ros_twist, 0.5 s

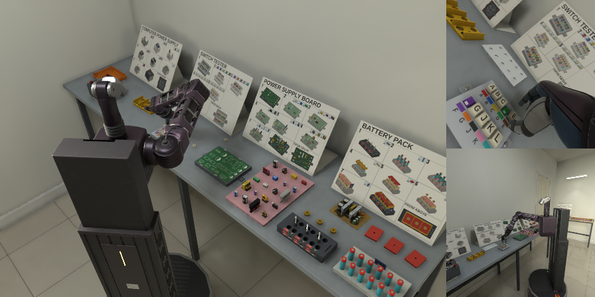R 555 -33 60, -7 3 -100, 89 -44 -8, 18, tips 12 20 105, 11 65 106, 6 37 62, -8 34 55, -18 33 50. Base. Camera -971 -541 1210, 76 13 -64, 12 -99 -6

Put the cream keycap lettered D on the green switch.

twist: {linear: {x: -0.107, y: -0.192, z: -0.017}, angular: {x: -0.02, y: -0.17, z: 1.06}}
gripper: {position: 0.015}
thumb: {thumb_x: 0.000, thumb_y: 0.000, thumb_z: 0.000}
index: {index_x: 0.002, index_y: -0.007, index_z: -0.001}
middle: {middle_x: 0.000, middle_y: 0.000, middle_z: 0.000}
ring: {ring_x: 0.000, ring_y: 0.000, ring_z: 0.000}
little: {little_x: 0.000, little_y: 0.000, little_z: 0.000}
cmd_vel: {linear: {x: 0.000, y: 0.000}, angular: {z: 0.000}}
